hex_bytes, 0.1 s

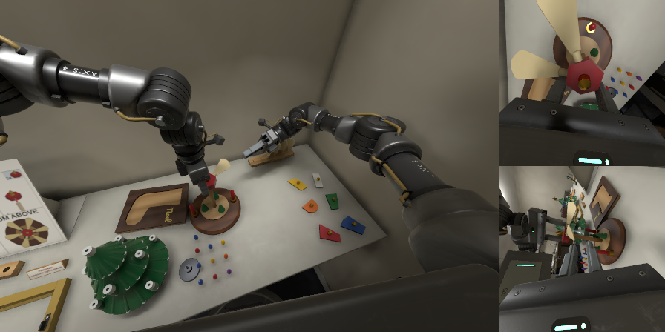R -11 428 452, -82 23 -52, -9 85 52, 18. L -148 423 311, 0 100 0, 46 0 -89, 51. Base. Camera 607, 0 74 68, 100 0 0

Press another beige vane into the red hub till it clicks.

80F84A7907297AD805D6E7FC8128007FF8017269F0800800800
